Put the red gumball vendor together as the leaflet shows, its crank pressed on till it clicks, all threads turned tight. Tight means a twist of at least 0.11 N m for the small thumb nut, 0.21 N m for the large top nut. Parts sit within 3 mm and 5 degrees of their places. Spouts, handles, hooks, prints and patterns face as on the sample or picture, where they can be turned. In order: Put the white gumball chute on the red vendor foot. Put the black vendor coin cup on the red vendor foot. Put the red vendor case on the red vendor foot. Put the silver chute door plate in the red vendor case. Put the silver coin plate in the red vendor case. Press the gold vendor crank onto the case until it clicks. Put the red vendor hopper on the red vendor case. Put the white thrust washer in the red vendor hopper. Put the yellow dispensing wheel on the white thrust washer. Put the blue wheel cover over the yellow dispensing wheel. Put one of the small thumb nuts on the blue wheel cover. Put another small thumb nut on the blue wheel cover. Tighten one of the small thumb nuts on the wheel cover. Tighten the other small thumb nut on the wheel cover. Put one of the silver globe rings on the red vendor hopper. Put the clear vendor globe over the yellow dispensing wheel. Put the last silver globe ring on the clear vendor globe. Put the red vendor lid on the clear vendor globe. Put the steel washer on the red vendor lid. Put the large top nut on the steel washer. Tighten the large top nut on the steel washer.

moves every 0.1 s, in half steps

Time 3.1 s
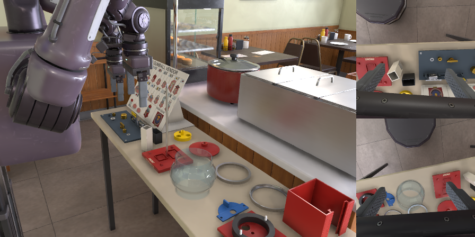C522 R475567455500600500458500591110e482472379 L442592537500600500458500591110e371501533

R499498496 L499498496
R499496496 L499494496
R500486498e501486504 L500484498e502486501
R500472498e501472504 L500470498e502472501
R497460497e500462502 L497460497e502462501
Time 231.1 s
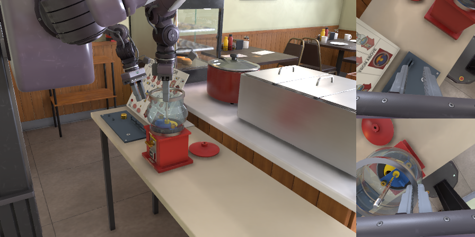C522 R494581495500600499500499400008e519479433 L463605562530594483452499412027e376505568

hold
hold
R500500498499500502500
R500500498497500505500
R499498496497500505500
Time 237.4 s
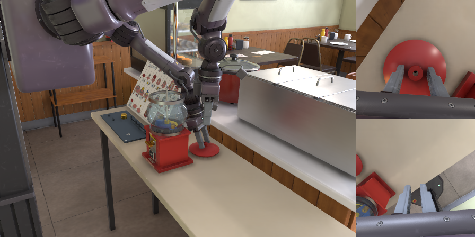C522 R526585457498600497500497400016e528482393 L532642530530594484453500412038e450530543

hold
L496500499500500500469
hold
hold
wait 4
L496478501
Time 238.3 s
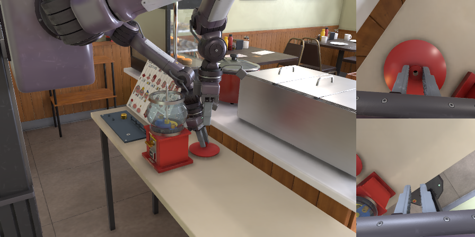C522 R526585457498600497500497400016e528482393 L531641530530594484453500412024e450530543

L498450507
L498420523
L492406535500502500500
L487398538
L482396536
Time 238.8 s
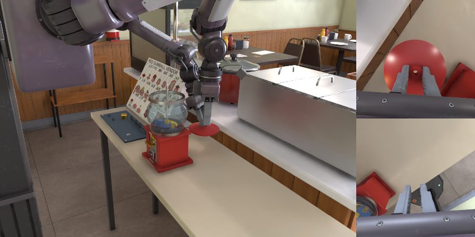C522 R526585457498600497500497400016e528482393 L530619537530594484452501412024e445517553

L478396528
L474396519
L468396510500502500500
L463396501
L459398492
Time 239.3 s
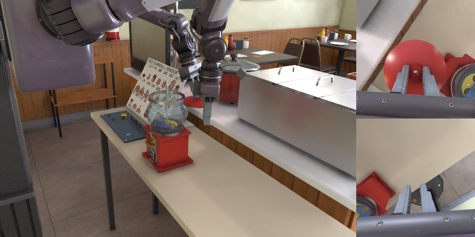C522 R526585457498600497500497400016e528482393 L522590541530594484451501413024e432501562

L457402484e460450514
L452406473
L449408463
L447416454498502500500
L446424444
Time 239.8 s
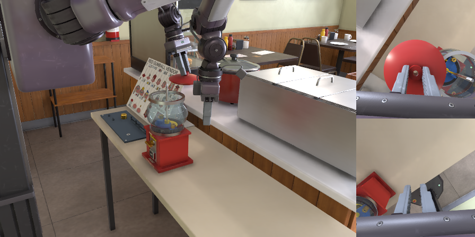C522 R526585457498600497500497400016e528482393 L509566532530594483451500413024e419489566

L444434434
L441448424
L444472417e493486498
L450496418500502500500e507490494
L468518440
